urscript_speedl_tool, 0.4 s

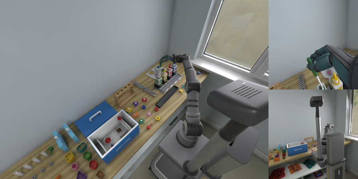R 201 726 1000, -87 49 -4, -4 1 100, 7, tips 13 28 104, 20 48 105, 6 49 105. Base. Camera 1059, -5 74 67, 100 6 0

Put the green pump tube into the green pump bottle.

speedl(in_tool([-0.004, 0.000, 0.002, -0.02, 0.01, 0.02]), a=5)
rq_move(255)
set_thumb([0.000, 0.000, 0.000])
set_index([0.000, 0.000, 0.000])
set_middle([0.000, 0.000, 0.000])
set_base([0.000, 0.000, 0.000])
